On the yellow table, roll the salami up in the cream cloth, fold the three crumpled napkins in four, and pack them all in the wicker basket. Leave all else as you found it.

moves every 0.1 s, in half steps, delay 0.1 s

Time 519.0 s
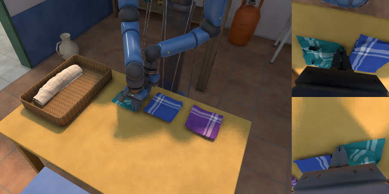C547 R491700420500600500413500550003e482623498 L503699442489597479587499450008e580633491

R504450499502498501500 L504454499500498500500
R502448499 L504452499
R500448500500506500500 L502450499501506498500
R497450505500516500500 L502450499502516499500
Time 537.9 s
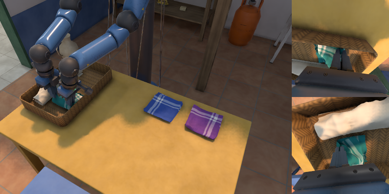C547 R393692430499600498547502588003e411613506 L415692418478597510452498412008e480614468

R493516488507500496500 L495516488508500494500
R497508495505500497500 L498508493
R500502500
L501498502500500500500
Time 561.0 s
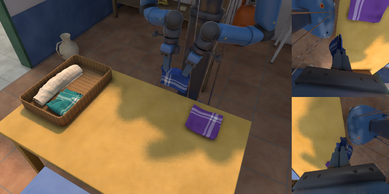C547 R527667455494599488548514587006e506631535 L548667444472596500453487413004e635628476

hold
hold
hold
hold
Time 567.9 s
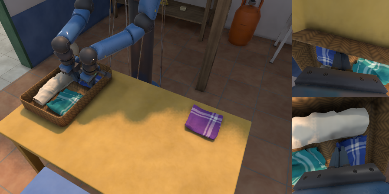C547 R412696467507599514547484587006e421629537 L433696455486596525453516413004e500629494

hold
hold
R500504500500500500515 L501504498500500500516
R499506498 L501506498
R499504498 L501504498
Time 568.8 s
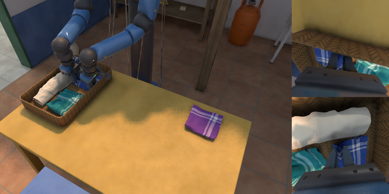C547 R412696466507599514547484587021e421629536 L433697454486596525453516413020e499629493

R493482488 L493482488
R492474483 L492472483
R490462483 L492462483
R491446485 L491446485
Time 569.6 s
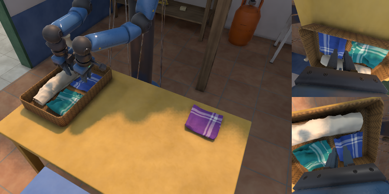C547 R409676461507599513547485587021e420627532 L431676450486596525453515413020e496627490

R500488500
L500500500
hold
R506500502500500500508 L506500502500500500508
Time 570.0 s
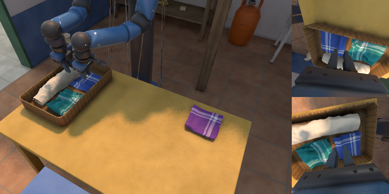C547 R409675461508599514547484587021e419627531 L431675450486596525453516413020e496627490

R528498503495500503500 L528498503495500503500
R556496507490500506516 L556496507490500506516
R580494509488500507500 L580494509488500507500
R590494511488500507508 L591494509488500507515
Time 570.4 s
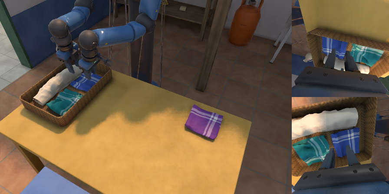C547 R420674462504600508548491587037e424629536 L441674451483597519452509413036e506631497

R580494509488500505500 L583494507488500507500
R562496506489500503500 L564496507488500505500
R532498502493500502500 L532500502
R508502500 L508500500
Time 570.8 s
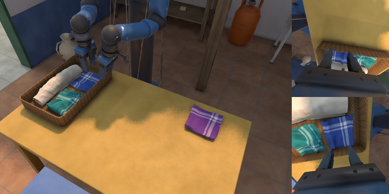C547 R434673464500600500548500588045e427630542 L456673452478597511452500412045e516633507

hold
hold
B500501500
B500504500
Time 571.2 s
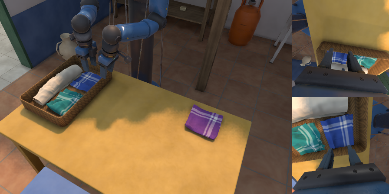C547 R434674463500600500548500588045e427630542 L455673452479597512452500412045e516633507

B500508500
B500514500
B500520500
B500526500
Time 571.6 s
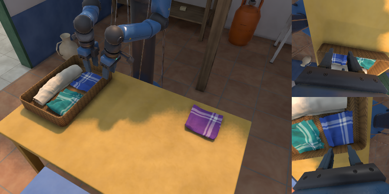C547 R438674461501600500548500588045e432630539 L460673449479597512452500412045e521633504

B500531500
L502500499 B500536500
B500540500
B500544500
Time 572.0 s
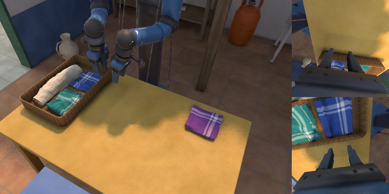C547 R453674453500600500548500588045e446630531 L474673442479597512452500412045e534633496

B500547500
B500550500
B500554500
B500556499
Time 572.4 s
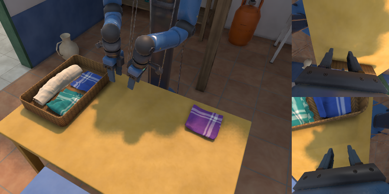C547 R472674443500600500548500588045e466630521 L494673431479597512452500412045e554633486

B500558499
B500558500
B500559500
B500559500
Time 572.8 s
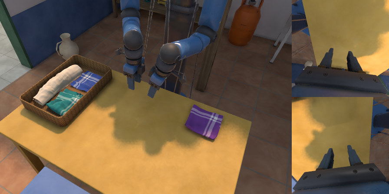C547 R495674430500600500548500588045e489630508 L517673418479597512452500412045e577633473

B499559500
B499558500
B500556500
B501553500
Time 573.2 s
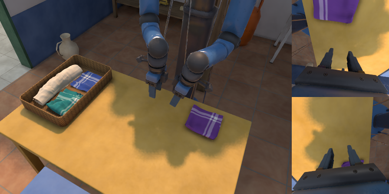C547 R518674418500600500548500588045e511630496 L540673406479597512452500412045e600633461

B500551500
B500547500
B500544500
B500540500
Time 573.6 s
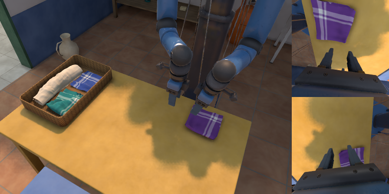C547 R537674407500600500548500588045e530630485 L558674395479597512452500412045e618633450

R499498502 B500535499
B500530500
B500525500
B500520500
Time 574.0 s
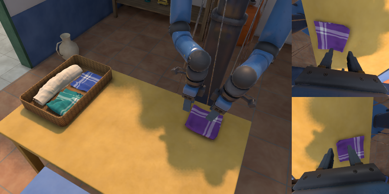C547 R549673400500600500548500588045e542630479 L571674389479597512452500412045e631633444

B500514500
B500509500
hold
hold
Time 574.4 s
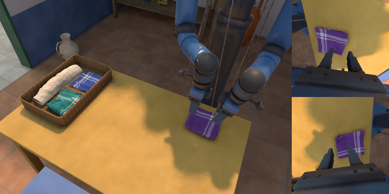C547 R553673398500600500548500588045e546630477 L574674387479597512452500412045e635633441

R498502501 L498502501
R499516502 L499516502
R504532501 L504532501
R506546502 L506544500
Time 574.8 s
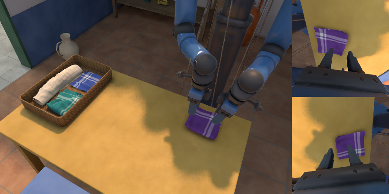C547 R553677399500600500548500588045e546630477 L574677387479597512452500412045e635633442

R506554502 L506552500
R503560503 L504558501
R503562503 L501560502
R503560503 L503560503
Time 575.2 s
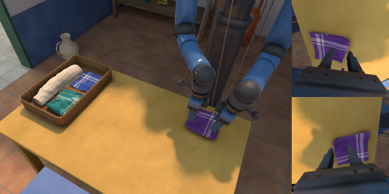C547 R554690399500600500548500588045e546631479 L575690387479597512452501412045e636633443

R503554503 L504554501
R502544501 L504544501
R502534501 L502534501
R502518501 L502518501
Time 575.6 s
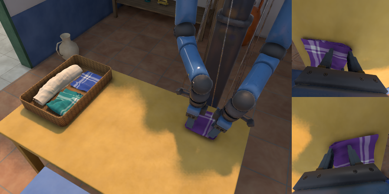C547 R554701399500600500548500588045e546631478 L576700387479597512452501412045e636633443

hold
R500500500
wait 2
R500502500 L500502500
L499504502
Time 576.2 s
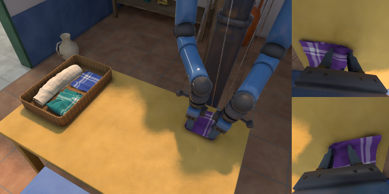C547 R554702399500600500548500588045e546631478 L576701387479597512452500412045e636633443

R499502502 L498506501
R499502502 L498506501
R500504500 L498506499
R500504500500500500493 L500506500500500500493
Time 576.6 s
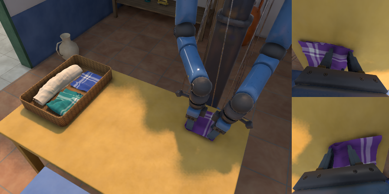C547 R554702400500600500548500588045e546631478 L575702388479597512452500412045e636633443

hold
R500502500
R501504498
R501504498500500500495 L500506500500500500494
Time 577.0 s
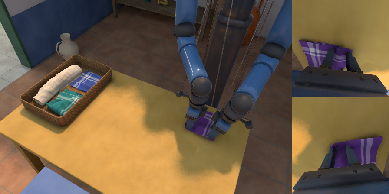C547 R554703400500600500548500588038e546631478 L575702388479597512452500412038e636633443

hold
R498504499
hold
R500504500500500500493 L500504500500500500493
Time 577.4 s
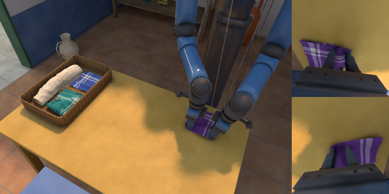C547 R554703400500600500548500588033e546631478 L575702388479597512452500412033e636633443

hold
L498506499
hold
R498506499500500500494 L500506500499500502494
hold
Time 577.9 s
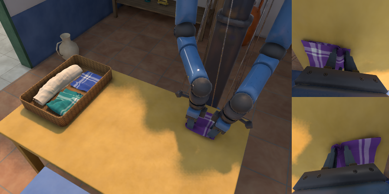C547 R555703400500600500548500588021e546631478 L575702388479597512452500412021e636633443

R500504500500500500493 L500506500500500500494
hold
R498504499500500500493 L500506500500500500492
R498506499500500500493 L500506500500498500492
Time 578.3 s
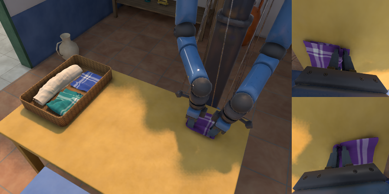C547 R555703399500600500548500588011e546631478 L575702388479597512452500412012e636633443

R499506502500500500494 L500506500500498500494
R499504502502500501494 L500506500500500500494
R498504499502500501495 L500506500500500500494
R498506499
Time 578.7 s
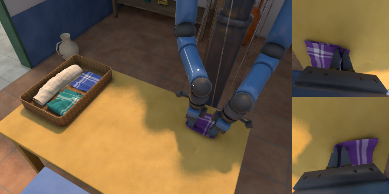C547 R555703399500600500548500588010e547631478 L575702388479597511452500412011e636633443

hold
hold
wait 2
R499494502 L500498500
R499484502 L502488501
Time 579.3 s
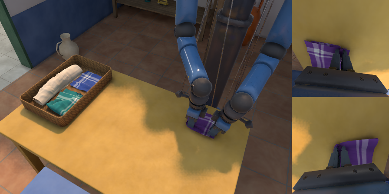C547 R555703400500600500548500588010e546631478 L575702388479597511452500412011e636633444

R500474500 L502478501
R501466502 L503470503
R503462505 L505466505
R502462507 L504464507502500501500
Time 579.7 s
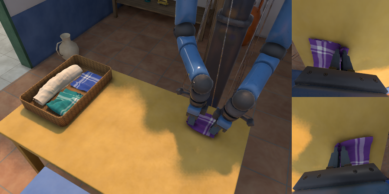C547 R555697400500600500548500588010e546631479 L576697388479597511452500412011e637633445

R505460512 L505460512
R510456517 L508456517
R513456522 L511456521
R514458526 L514456524
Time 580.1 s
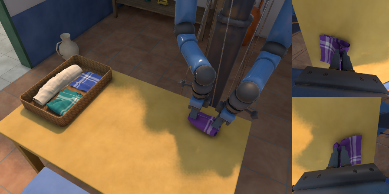C547 R556687403500600500548500588010e546632483 L577688391479597512453500412011e639633448

R513458528498500499500 L513458528498502499500
R512458532498500501500 L514460533498500501500
R513462538497500503500 L513460538497500503500
R512464542497500503500 L512462542495500503500
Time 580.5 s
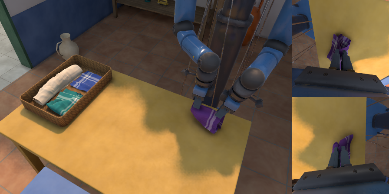C547 R559678410499600498548502588010e546633490 L581678398478597510452498412011e644633454

R511468544496500501500 L511468546496500501500
R510472548496500501500 L510472548498500501500
R507478553495500503500 L507478553495500503500
R501482558495500503500 L503482559495500505500
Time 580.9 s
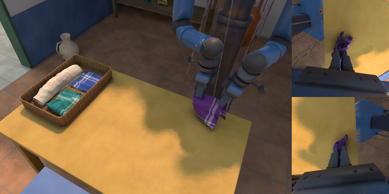C547 R561671420497600494548506588010e544633500 L583671408476597507453495412011e653631461

R498484562495500503500 L498482562495500505500
R496484561495500505500 L496484561495500503500
R496488553495500505500 L496488553495502503500
R496492540495500503500 L498492539495502505500
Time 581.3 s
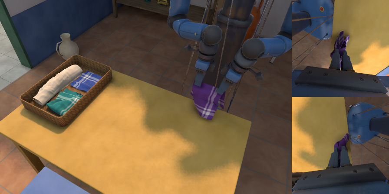C547 R561667433494599490548512587010e539632513 L582667422474597502453489413011e664628463

R499496520 L497496520497500503500
L498498506
hold
hold
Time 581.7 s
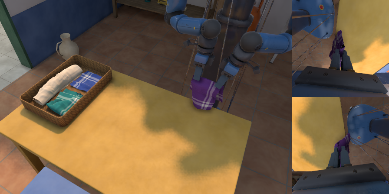C547 R561667437493599488547514587010e538631516 L582667426472596500452486413011e667627462

hold
hold
hold
hold
